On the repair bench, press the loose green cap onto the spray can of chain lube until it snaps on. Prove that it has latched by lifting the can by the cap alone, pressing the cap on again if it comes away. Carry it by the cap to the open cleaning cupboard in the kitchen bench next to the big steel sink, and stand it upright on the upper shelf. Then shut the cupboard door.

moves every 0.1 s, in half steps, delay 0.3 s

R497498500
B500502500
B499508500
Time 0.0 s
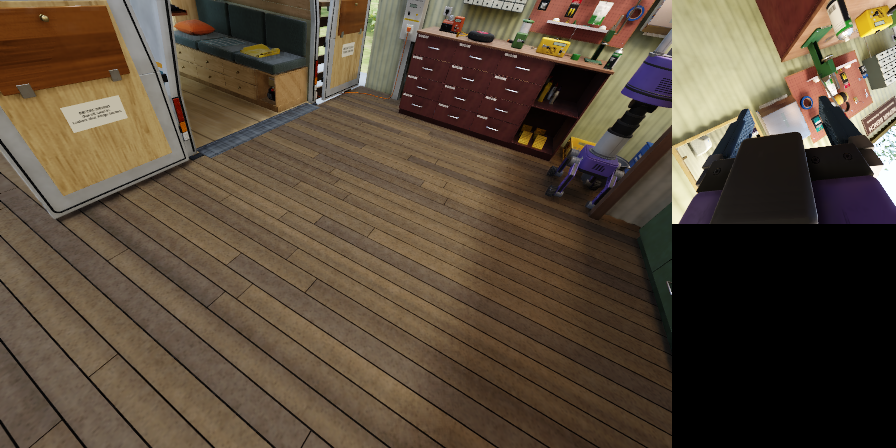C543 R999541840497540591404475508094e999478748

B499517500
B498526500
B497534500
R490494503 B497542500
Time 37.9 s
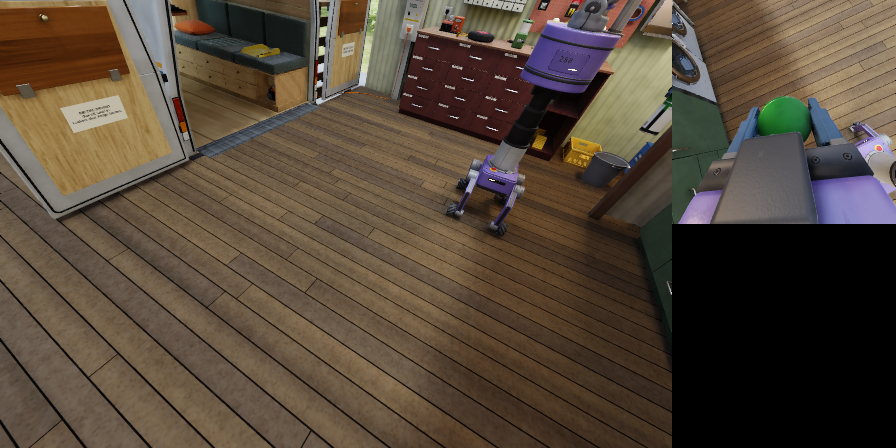C543 R849566540448571452431499573066e869467592

B508500502
B504500501
B503500500
B505500500
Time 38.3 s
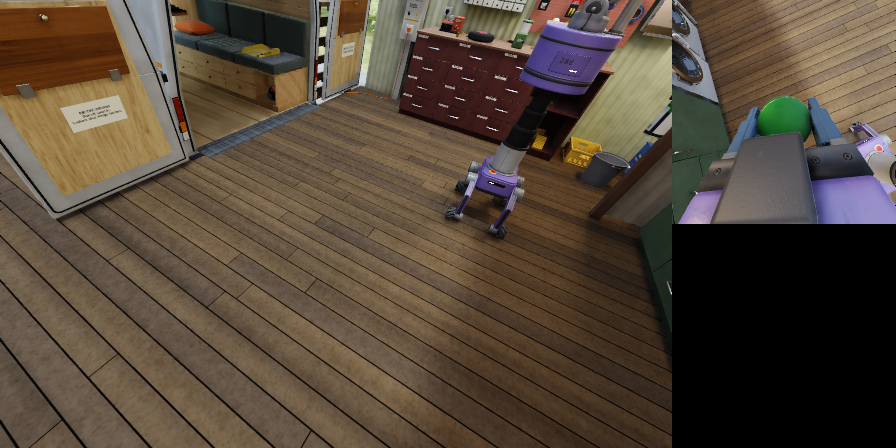C543 R847566533449571451430499572066e867467585

B509500500
B513500500
B517500500
B521500501
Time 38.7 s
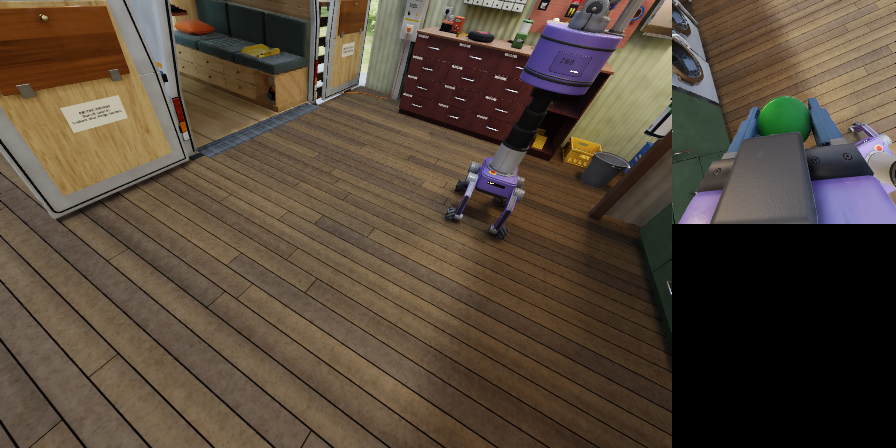C543 R847566532449571451430499571066e866467584

B525500501
B528500500
B532500500
B536500500
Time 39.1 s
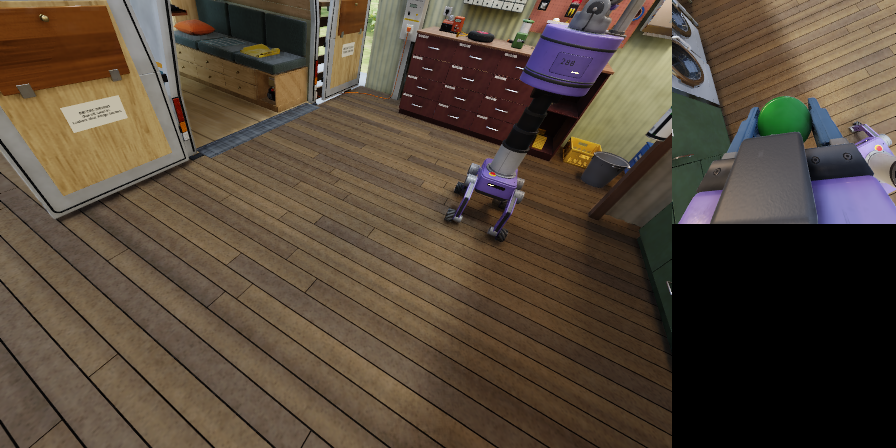C543 R844566525449571451430499571066e862467577

B539500500
B542500501
B545500501
B549500500
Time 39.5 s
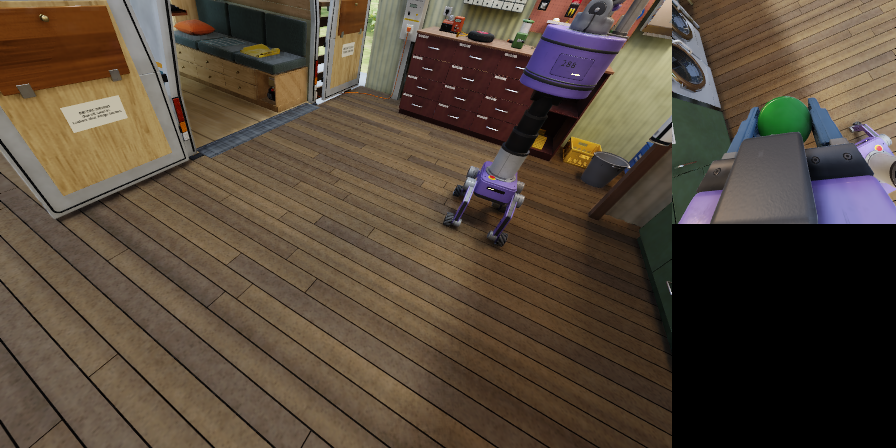C543 R837566513449571451430499571066e856467565

B551500500
B554500501
B557500501
B560500501
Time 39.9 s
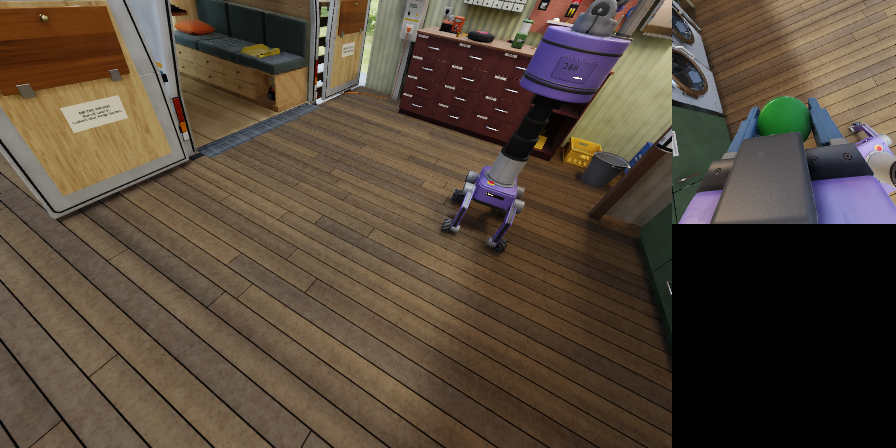C543 R829566496449571451430499571066e848467548

B562500500
B564500500
B566500501
B568500501
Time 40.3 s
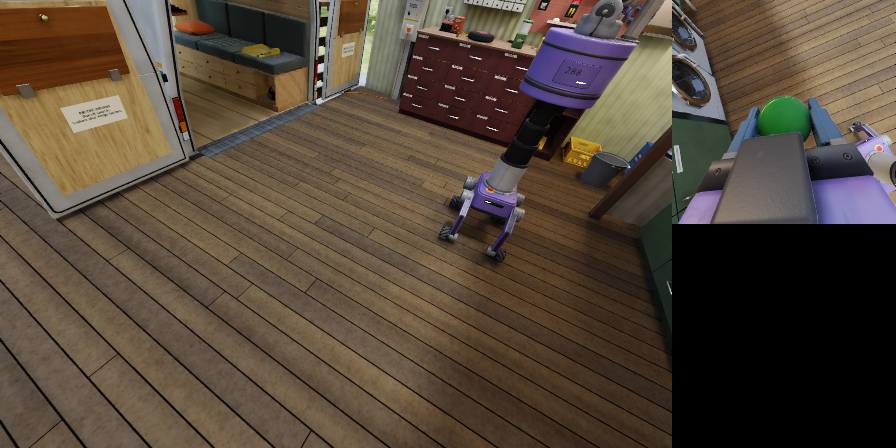C543 R818566474449571450430499571066e837467526

B570500501
B571500500
B573500500
B574500501
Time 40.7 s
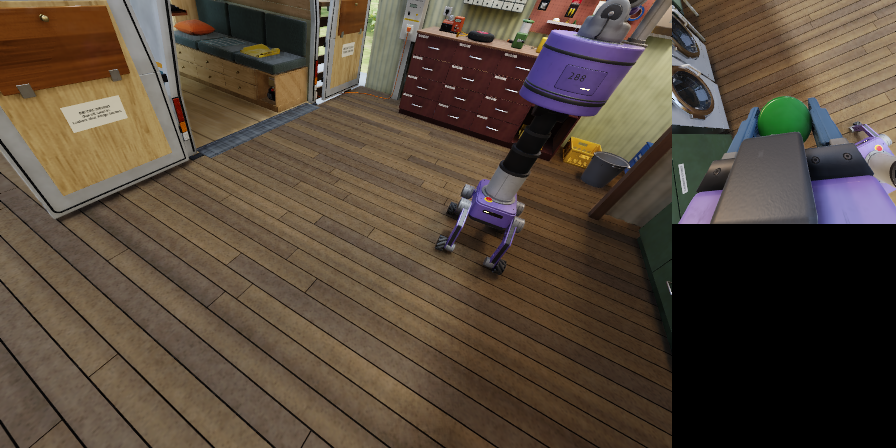C543 R805566448449571450430499571066e824467501

B574500501
B575500501
B576500501
B576500501
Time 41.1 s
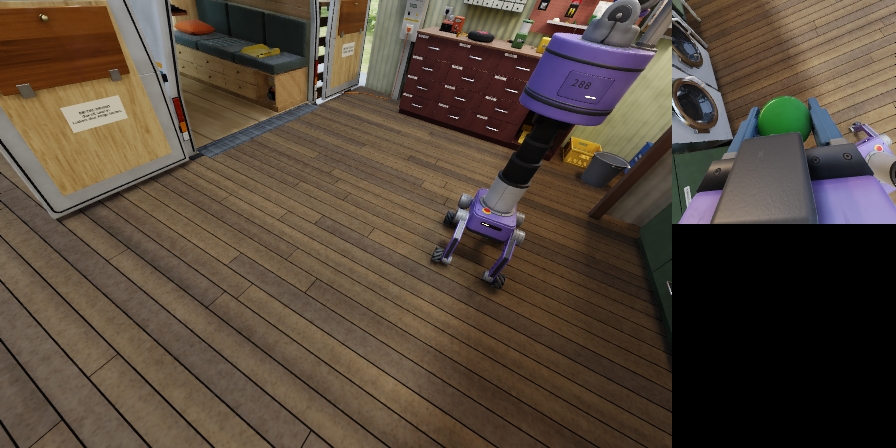C543 R791566420450571450429499571066e810467473

B576500500
B576500500
B576500501
B576500501
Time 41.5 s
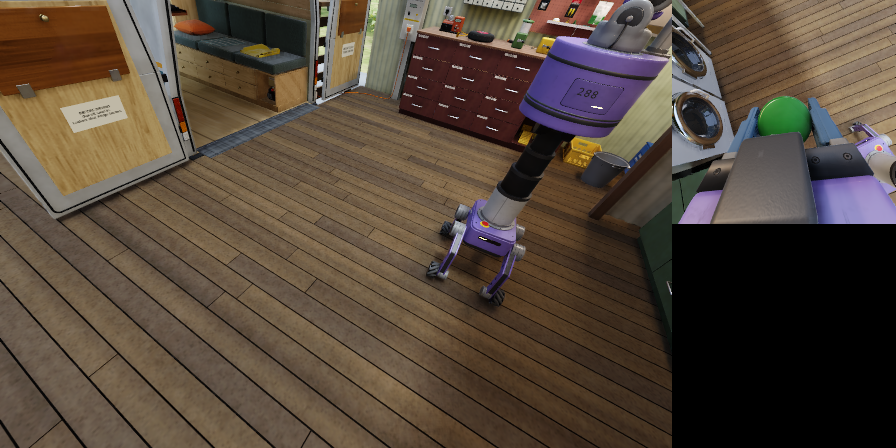C543 R777566391450571450429499571066e796467443

B575500501
B574500501
B572500501
B571500500
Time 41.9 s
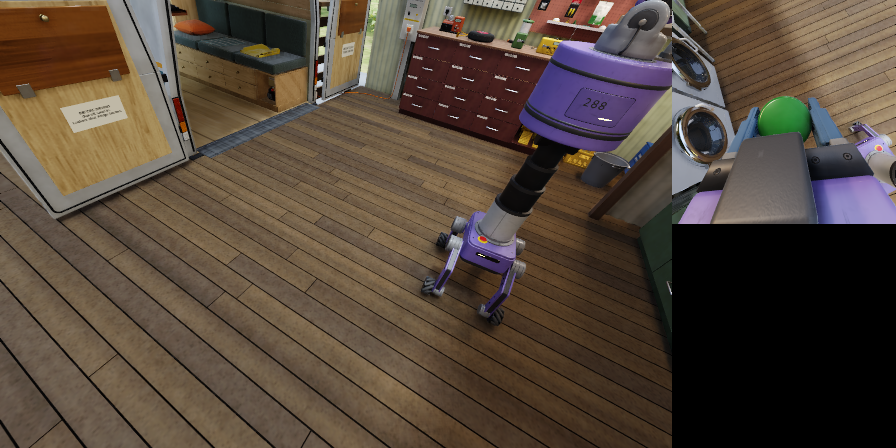C543 R762566361450571450429499571066e781467414

B570500500
B569500501
B567500501
B565500501
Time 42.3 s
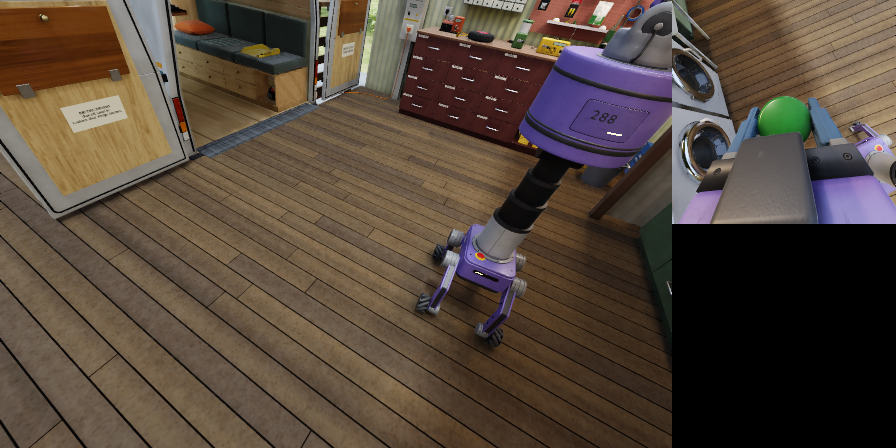C543 R749566333450571450429499570066e767467385

B562500501
B560500500
B558500500
B555500501
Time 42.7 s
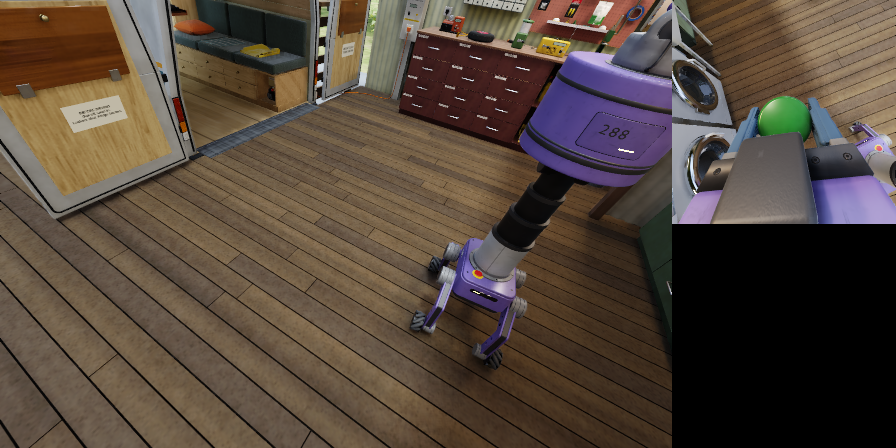C543 R736566306450571450429499570066e754467359

B553500501
B550500500
B547500500
B543500500
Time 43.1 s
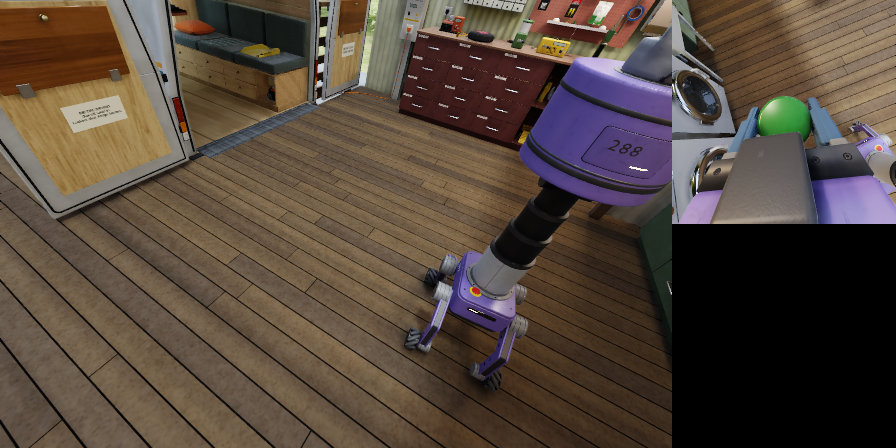C543 R725566284450571450429499570066e743467336

B540500501
B537500501
B533500500
B529500500
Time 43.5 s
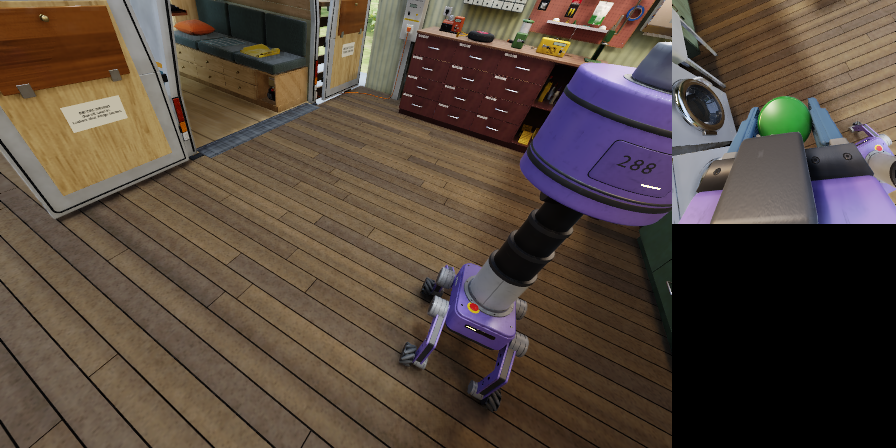C543 R716566265450571450429499570066e734467318

B526500500
B523500500
B519500500
B514500500
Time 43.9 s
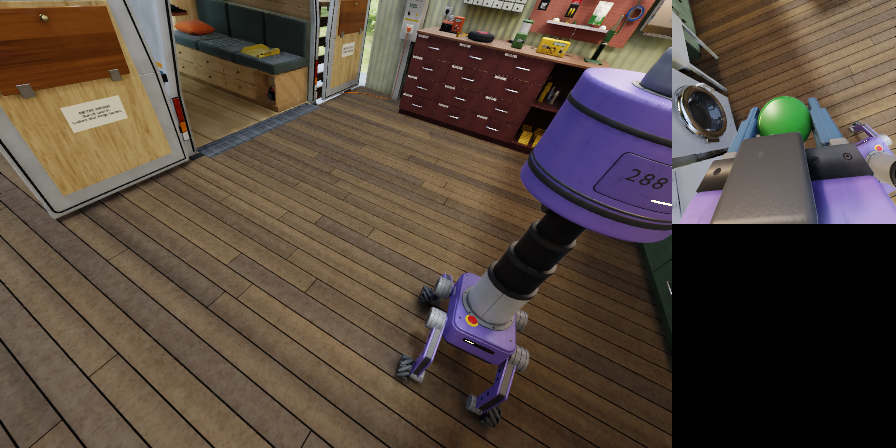C543 R710566252450571450429499570066e728467305

B510500500
B507500500
hold
B502500500
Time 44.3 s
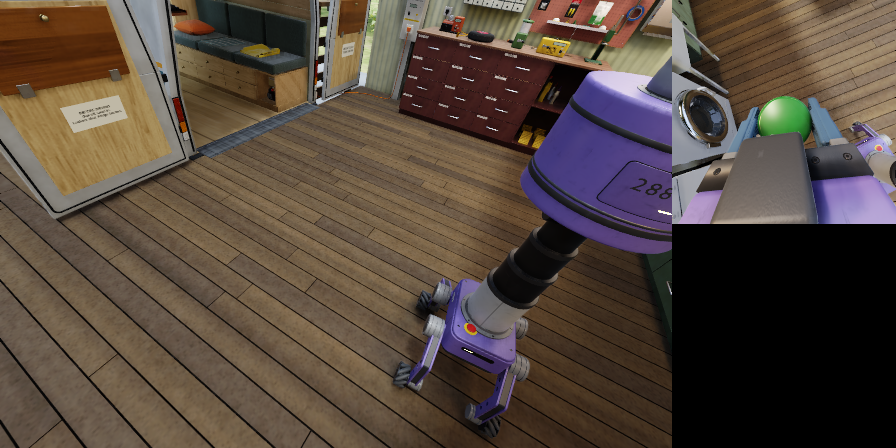C543 R706566244450571450429499570066e724467297

B504500500
B509500500
B513500501
B516500501
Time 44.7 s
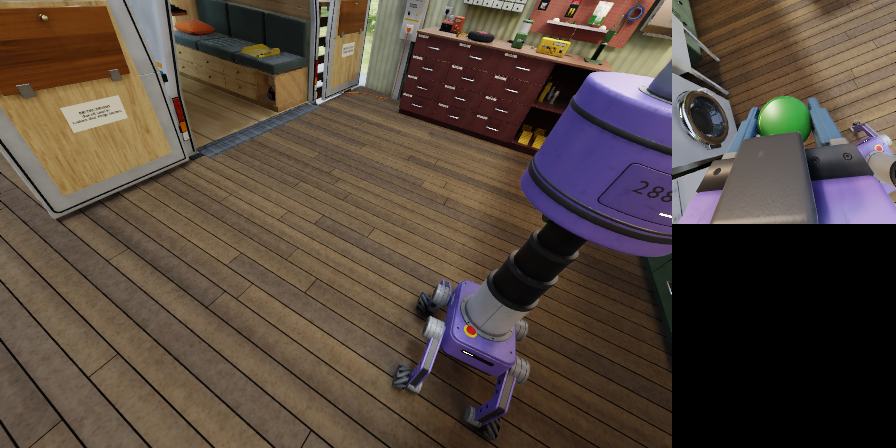C543 R706566242450571450429499570066e723467295

B520500500
B524500500
B528500500
B531500500
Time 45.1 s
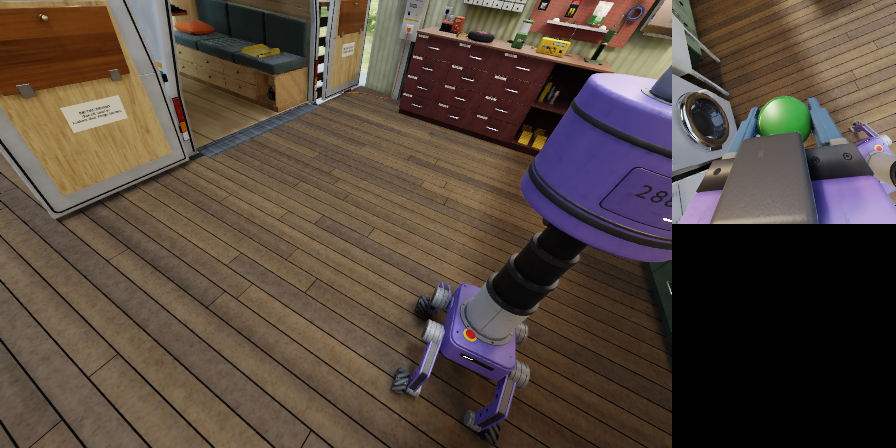C543 R703566238450571450428499570066e721467291

B535500500
B538500500
B541500501
B545500501
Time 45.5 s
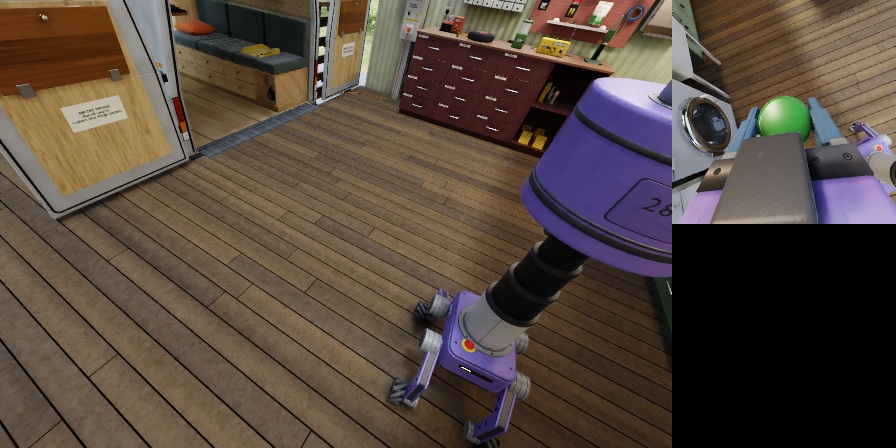C543 R698566227450571450428499570066e716467280

B548500500
B551500500
B553500500
B556500500
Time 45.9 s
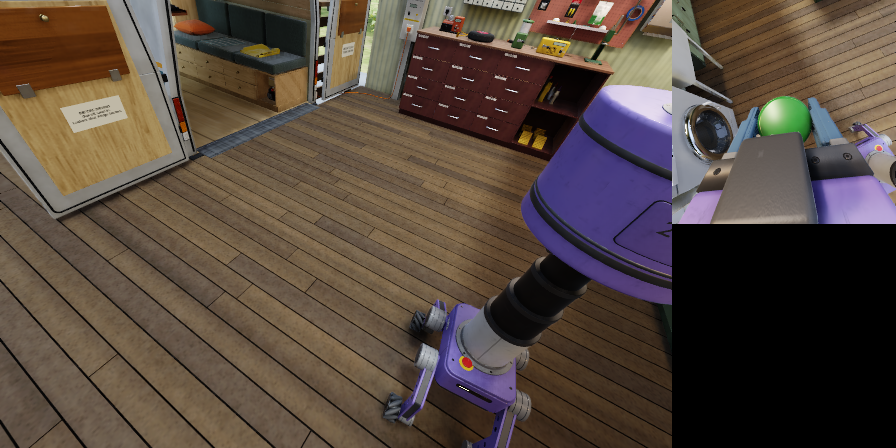C543 R691566212450571449428499570066e709467264

B559500501
B562500501
B564500500
B565500500
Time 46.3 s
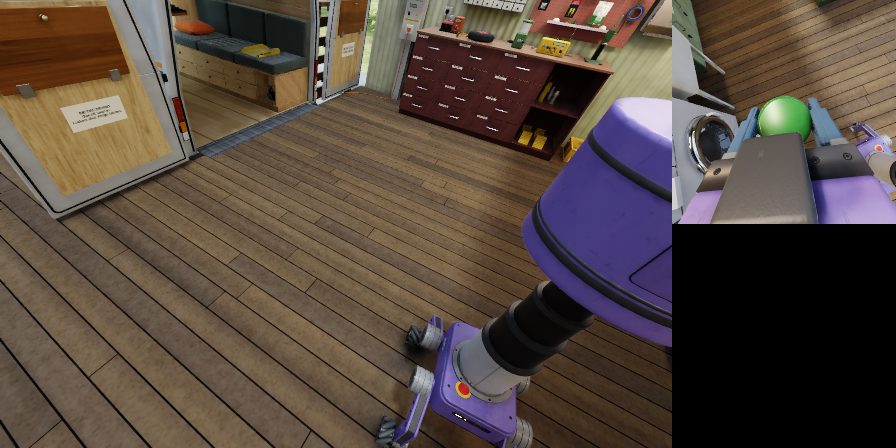C543 R681566191450571450428499570066e699467243

B568500501
B569500501
B570500500
B572501500
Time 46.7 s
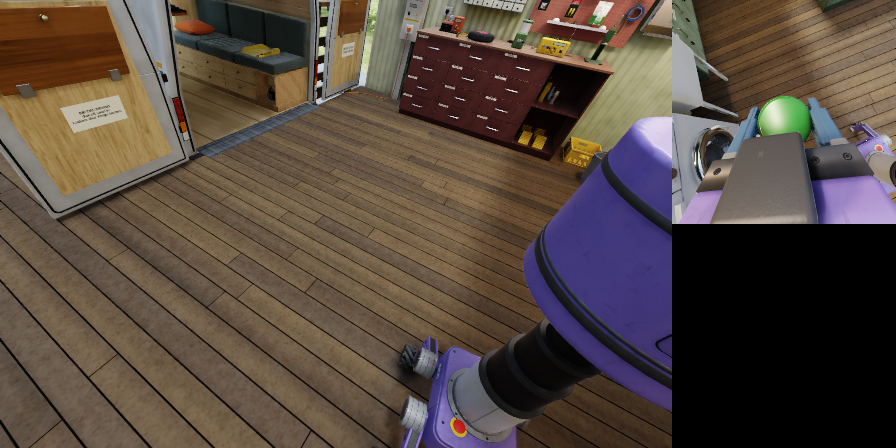C543 R669566166450571449428499570066e687467219

B573501501
B574500501
B575500500
B576500500
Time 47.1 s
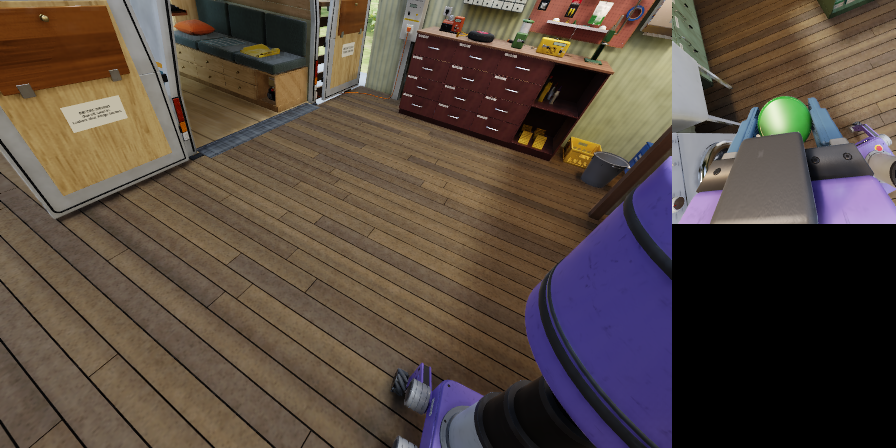C543 R656566138450571449428500570066e674467191

B576500501
B576500501
B576500500
B576500500
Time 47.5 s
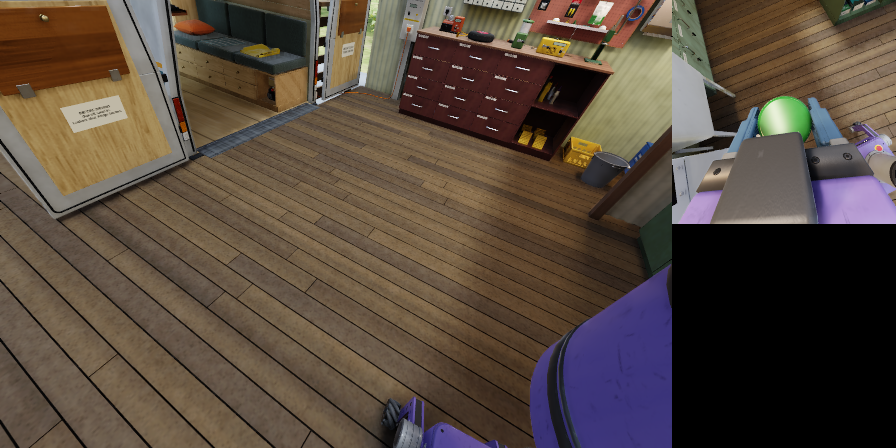C543 R643566109451571449428499569066e660467161

B575500501
B575500501
B575500501
B573500500
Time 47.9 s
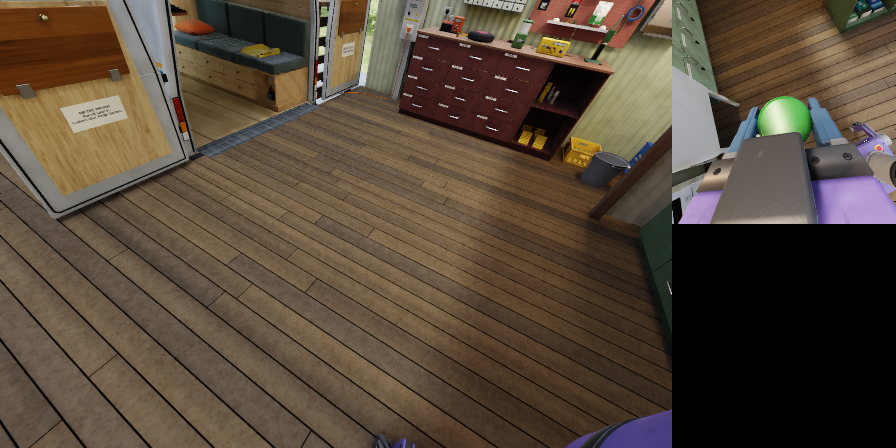C543 R630566082451571449428499569066e646467131

B571500500
B571500500
B569500501
B567500501
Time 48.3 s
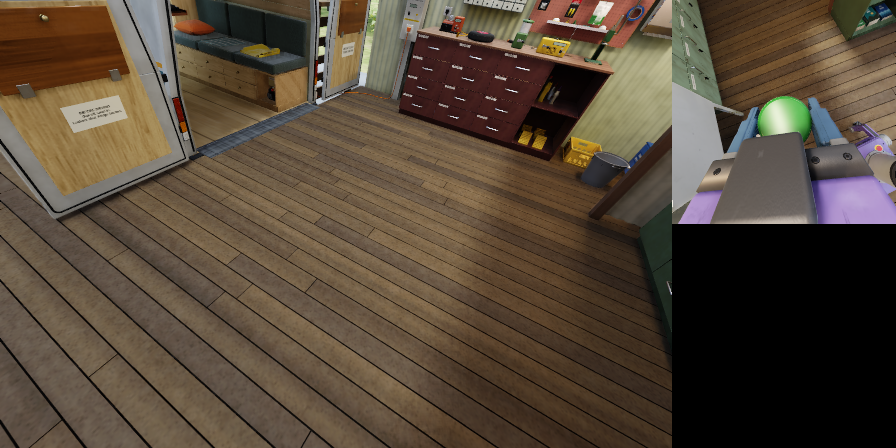C543 R617566053451571449428499569066e632467102

B565500500
B563500500
B561500501
B558500501
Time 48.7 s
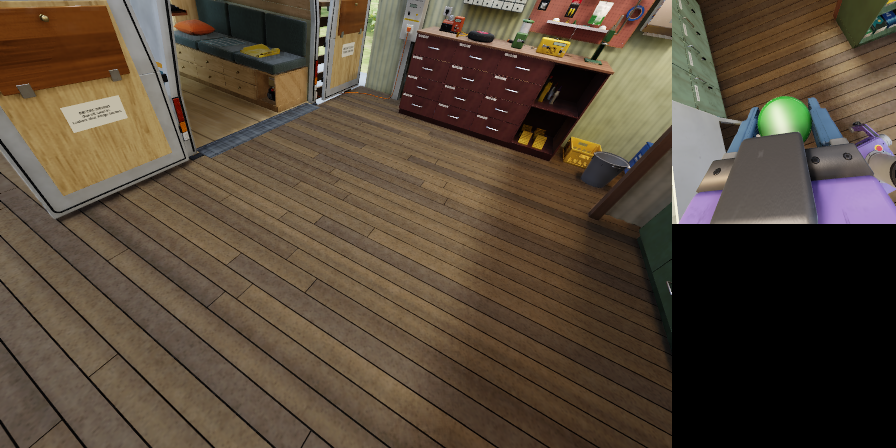C543 R602566022451571449428499569066e620467075

B556500500
B553500500
B550500500
B547500500
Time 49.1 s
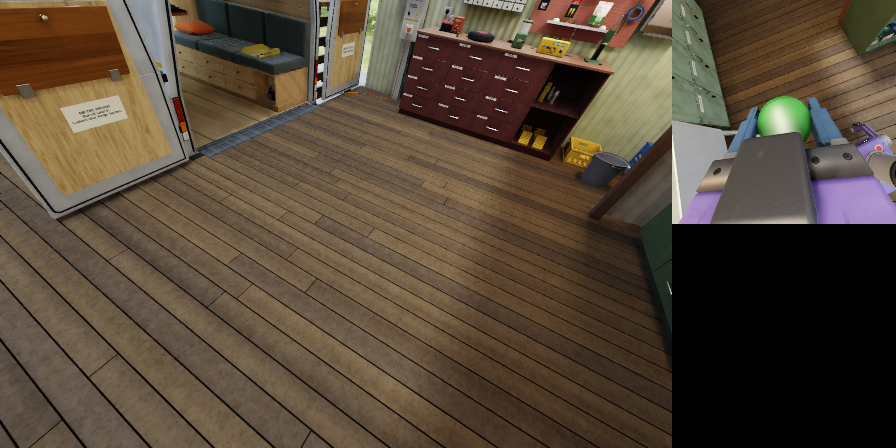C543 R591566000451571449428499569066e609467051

B544500501
B541500501
B537500500
B534500500
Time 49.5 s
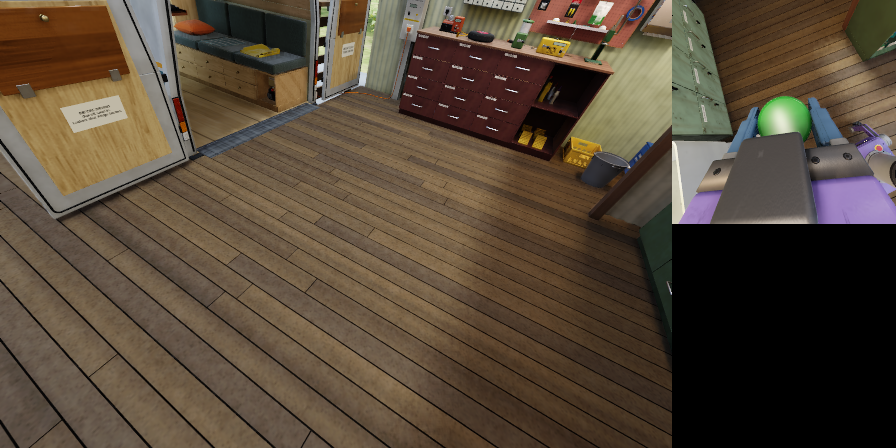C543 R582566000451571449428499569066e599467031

B531500500
B527500500
B522500500
B519500500
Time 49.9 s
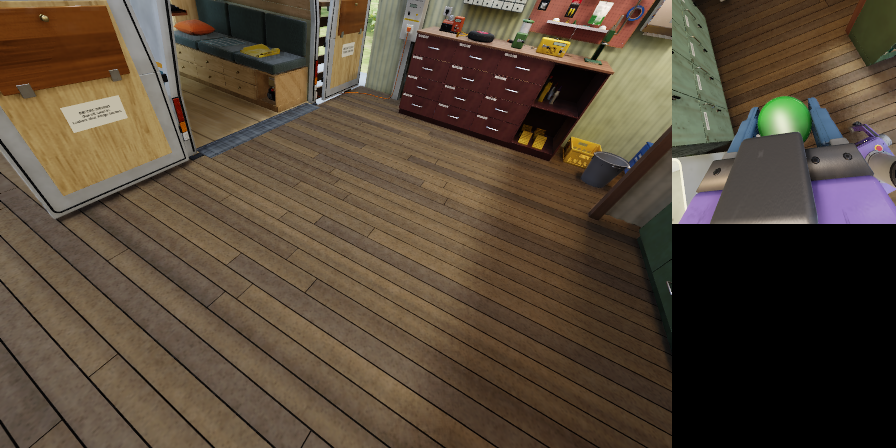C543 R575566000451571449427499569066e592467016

B516500500
B512500500
B507500500
B504500500
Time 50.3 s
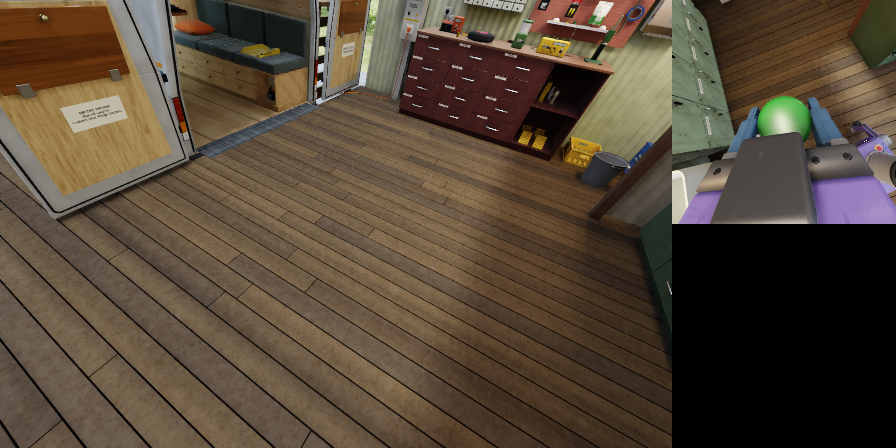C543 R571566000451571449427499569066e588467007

hold
B503500500
B507500500
B512500501
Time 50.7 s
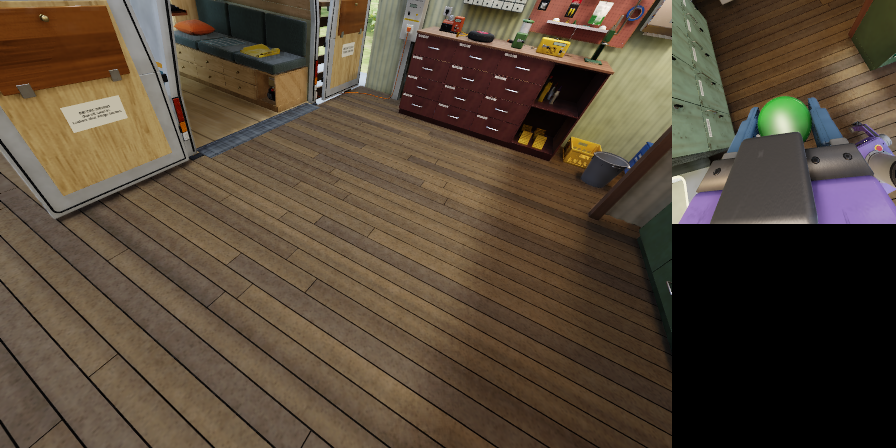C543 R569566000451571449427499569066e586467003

B516500501
B520500500
B523500500
B526500500
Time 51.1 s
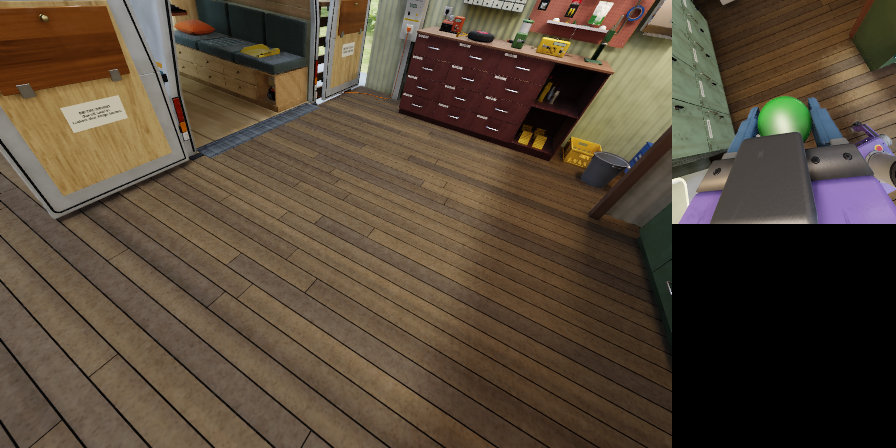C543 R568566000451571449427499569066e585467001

B530500500
B534500500
B537500501
B540500501
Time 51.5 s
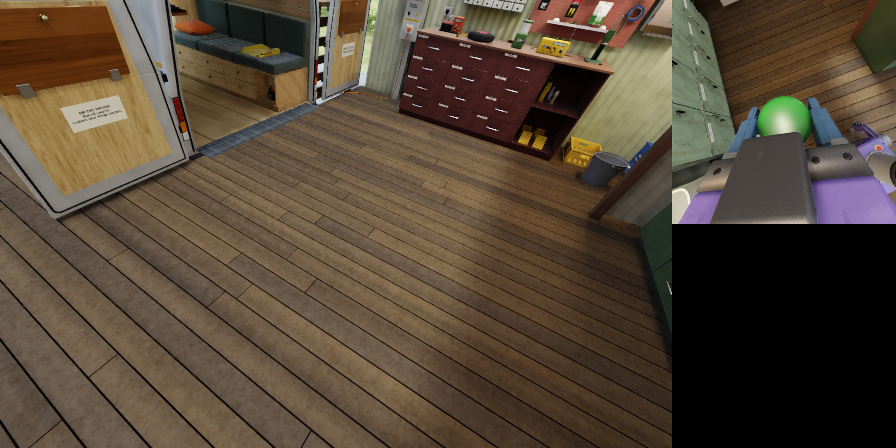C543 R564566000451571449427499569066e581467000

B544500500
B547500500
B550500501
B553500501
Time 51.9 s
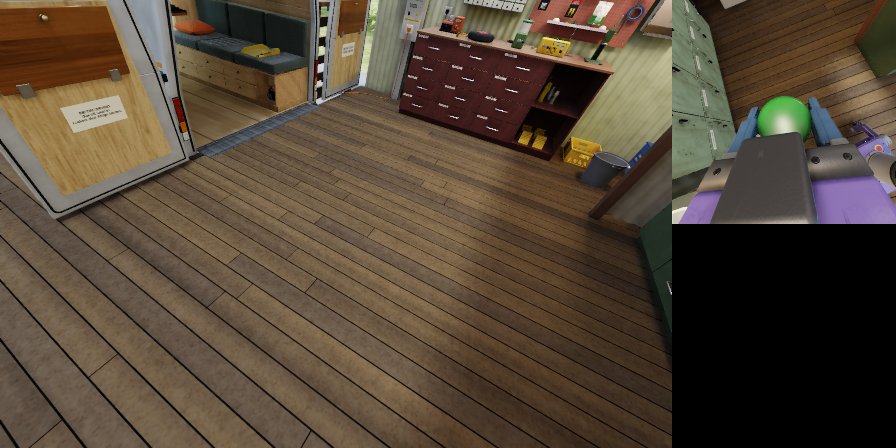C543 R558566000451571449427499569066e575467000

B555500500
B557500500
B561500501
B563500501
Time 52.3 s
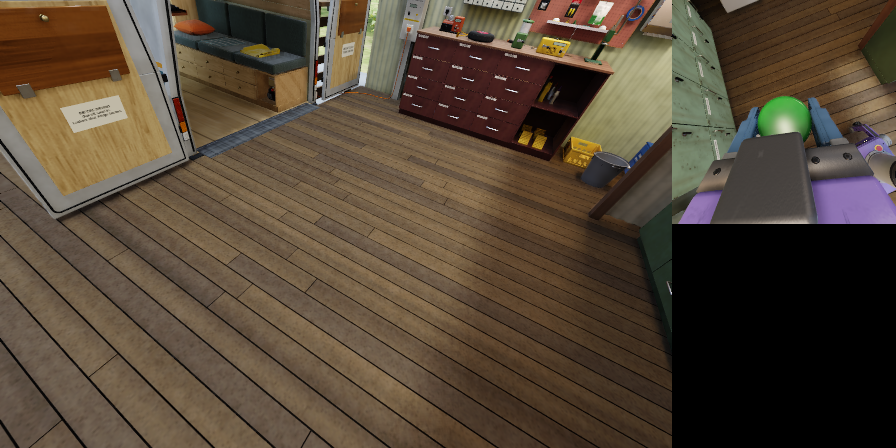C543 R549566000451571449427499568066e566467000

B564500500
B566500500
B569500501
B570500501
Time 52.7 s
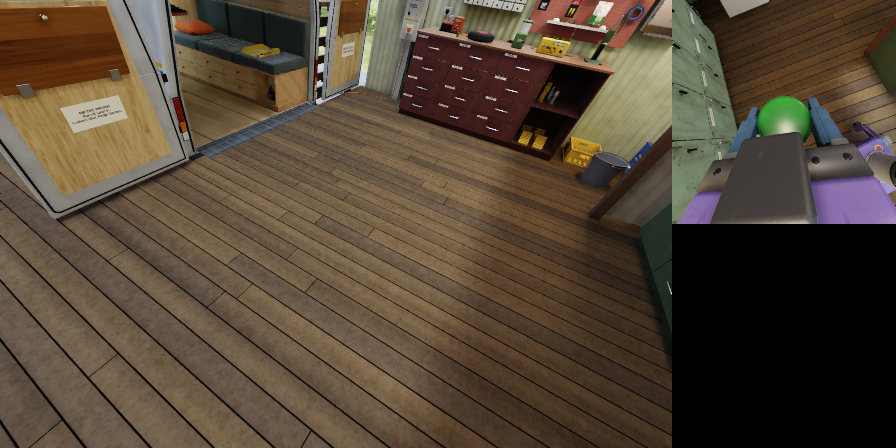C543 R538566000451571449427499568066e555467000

B571500501
B573500501
B574500500
B575500500
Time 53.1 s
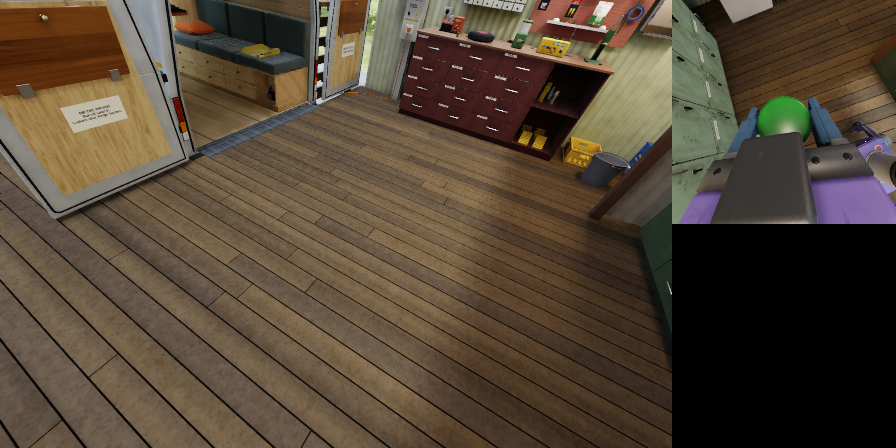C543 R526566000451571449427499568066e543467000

B575500501
B576500501
B576500501
B576500501
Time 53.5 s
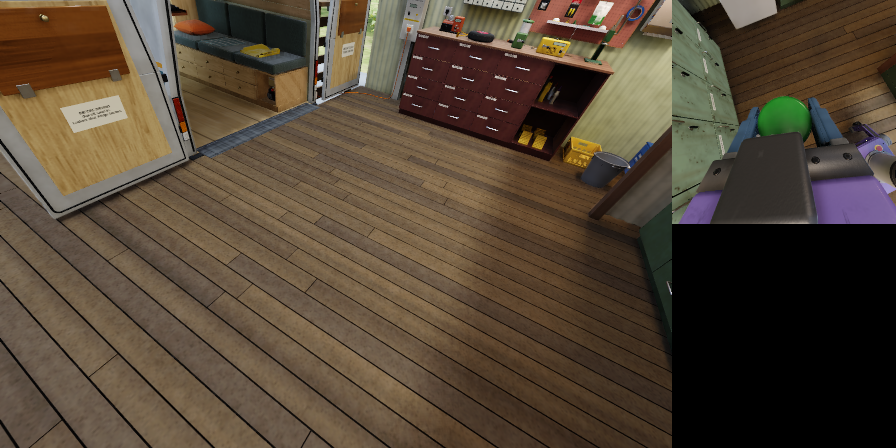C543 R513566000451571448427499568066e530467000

B576500500
B576500500
B575501501
B575500501
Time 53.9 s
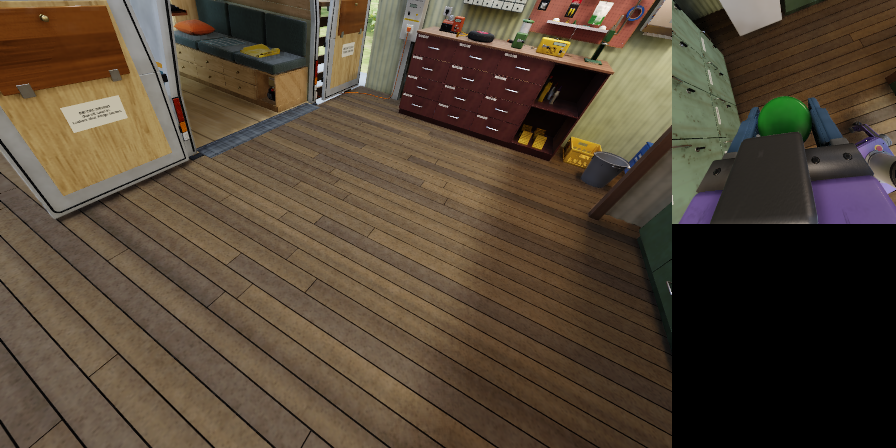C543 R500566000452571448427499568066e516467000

B574500501
B573500501
B571500500
B569500500
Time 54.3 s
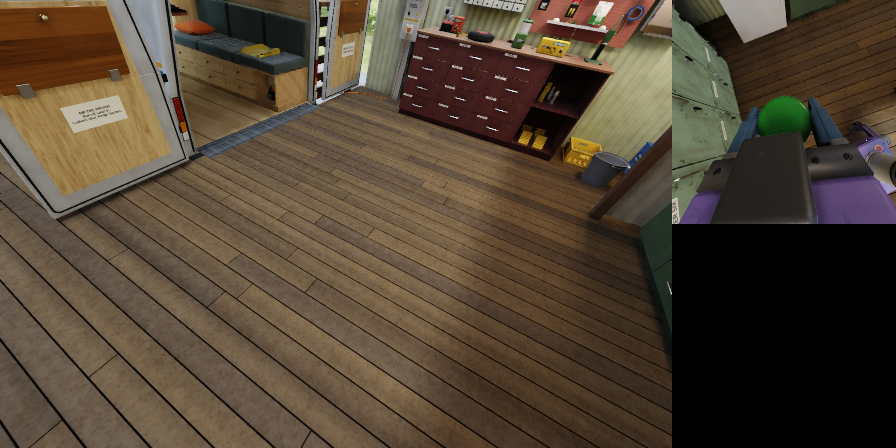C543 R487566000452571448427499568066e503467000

B568500501
B567500501
B565500501
B562500500
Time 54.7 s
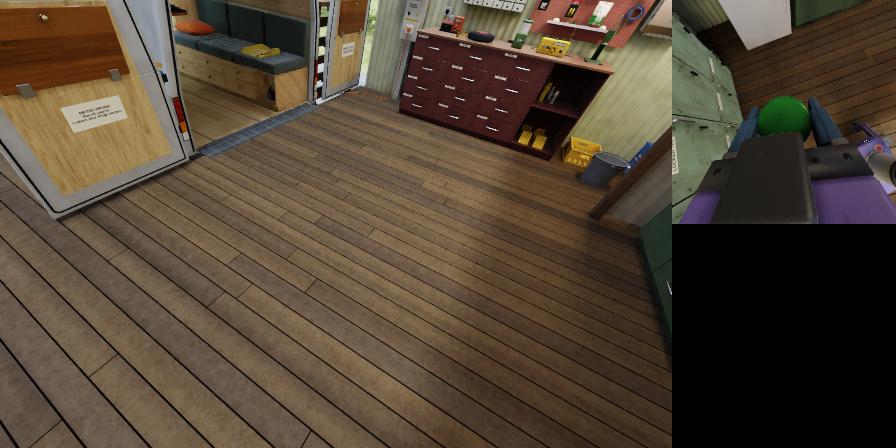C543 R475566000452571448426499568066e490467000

B560500500
B558500500
B555500501
B552500501
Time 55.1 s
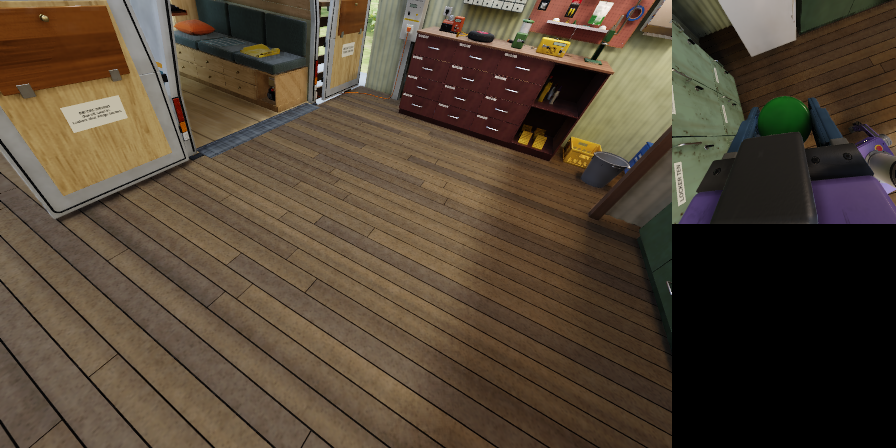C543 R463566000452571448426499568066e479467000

B549500501
B546500500
B543500500
B540500500
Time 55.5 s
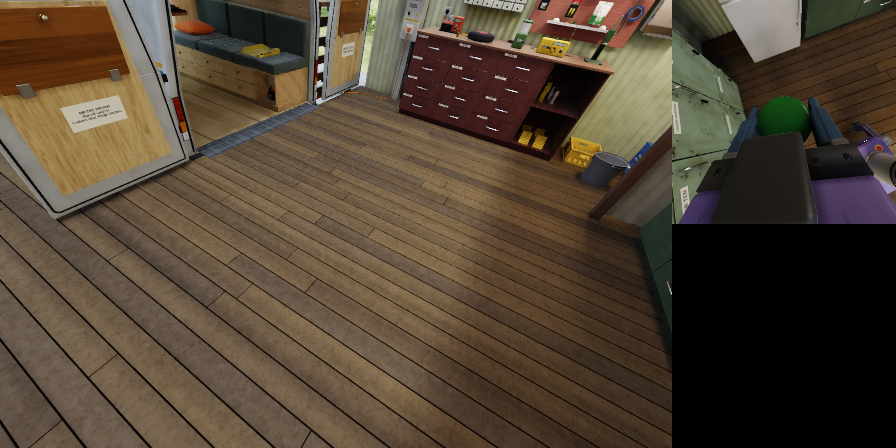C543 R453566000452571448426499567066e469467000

B537500500
B534500500
B529500501
B526500501
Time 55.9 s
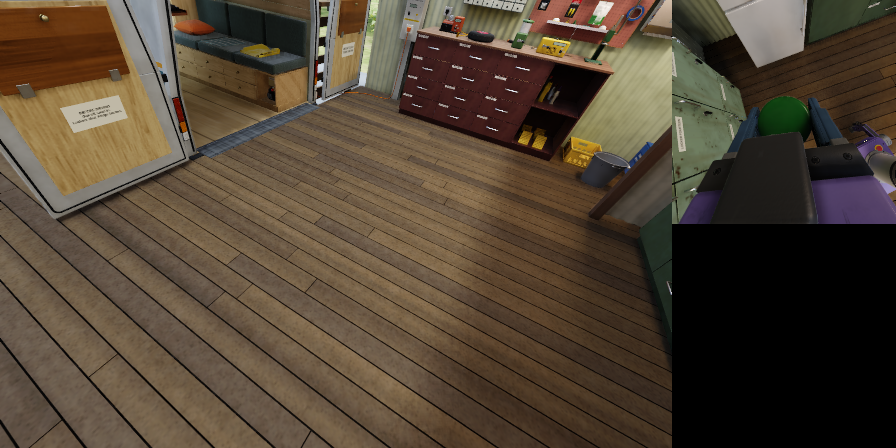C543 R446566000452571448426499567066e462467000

B522500500
B519500500
B515500500
B511500500
